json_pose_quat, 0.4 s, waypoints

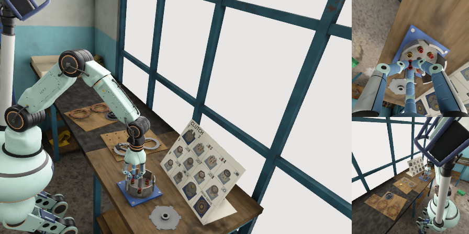R 310 -391 103, -1 1 -100, 100 1 -1, 8, tips 0 -12 146, 10 5 146, -11 6 146. Base. Camera -160 -1184 922, 56 68 -48, 81 -57 15
{"arm": {"position": [0.310, -0.391, 0.103], "rotation": [0.006, -0.704, -0.710, -0.001], "gripper": 0.008, "thumb": [0.000, -0.012, 0.146], "index": [0.010, 0.005, 0.146], "middle": [-0.011, 0.006, 0.146]}, "base": [0.000, 0.000, 0.000]}

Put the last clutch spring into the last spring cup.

{"arm": {"position": [0.310, -0.393, 0.088], "rotation": [0.002, -0.706, -0.709, 0.001], "gripper": 0.000, "thumb": [0.000, -0.008, 0.144], "index": [0.005, 0.004, 0.144], "middle": [-0.004, 0.002, 0.142]}}
